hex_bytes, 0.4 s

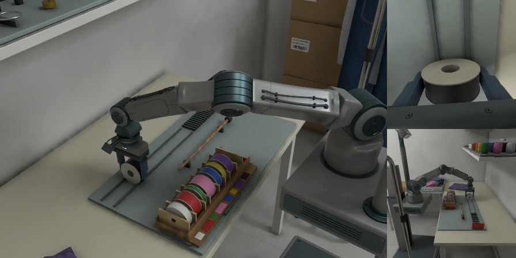R -210 844 988, 0 100 0, -85 0 52, 79. Base. Camera 897, -1 57 82, 100 2 0

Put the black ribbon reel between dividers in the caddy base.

7E97DA7388008008005D9800800800
